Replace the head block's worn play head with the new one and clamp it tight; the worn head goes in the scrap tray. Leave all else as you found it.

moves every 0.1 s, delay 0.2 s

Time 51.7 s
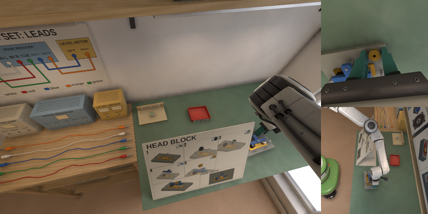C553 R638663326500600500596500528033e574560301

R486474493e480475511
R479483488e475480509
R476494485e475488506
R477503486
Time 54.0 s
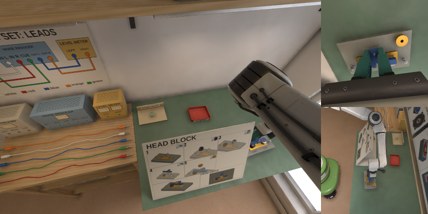C553 R625659318500600500596500528019e558553305

R500485501
R498481505e497484504
R496482511e495486503
R493489524e494496501
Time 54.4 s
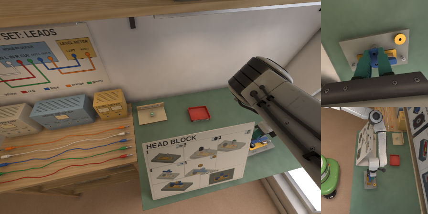C553 R625655319500600500596500528019e557551306

R490497535e495505499
R488505538e500510498
R490510534
R493518523
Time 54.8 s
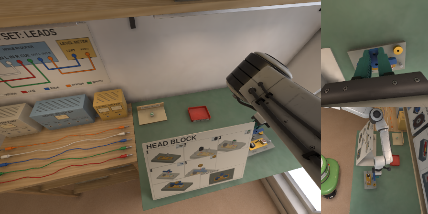C553 R621651330500600499596500528019e556549306

R496523514
R498525506
R500523502
R500519500
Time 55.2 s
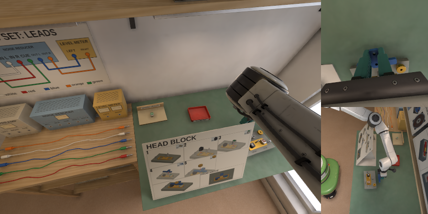C553 R619658339500600499596500528019e558556304

R500515500
R500511500
R501507499
R500503499
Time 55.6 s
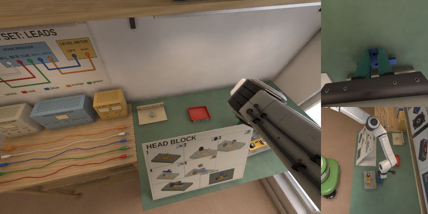C553 R619667339500600500596500528019e561563301

hold
hold
hold
R500500500500500500511
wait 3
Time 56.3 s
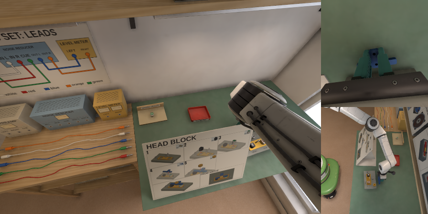C553 R618669339500600500596500528019e562564301

hold
hold
R500493500e498492503
R500483500e495484507
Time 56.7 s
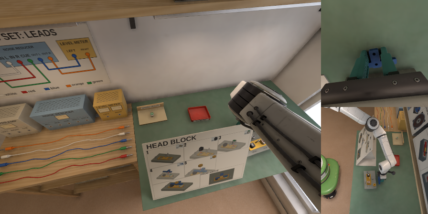C553 R619669339500600500596500528030e562564301

R502470498502500500500
R505460493506500502500
R509461486513500505500
R515474476521500507500e513469507
